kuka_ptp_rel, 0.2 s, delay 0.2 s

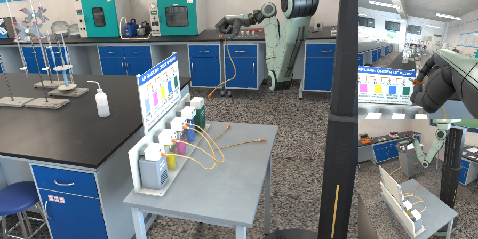R joints 60 21 137 67 -102 10, 472 -214 572, 50 44 -75, 87 -24 43, 0, tips 23 42 128, 25 68 131, 8 55 76, -13 52 67. Torso joints 832. Base. Camera -85 1458 895, 41 -82 -39, -91 -41 -9

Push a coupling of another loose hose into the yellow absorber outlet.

PTP_REL {A1 3.26, A2 -1.48, A3 0.99, A4 3.05, A5 -0.50, A6 0.73}
GRIP(0.0)
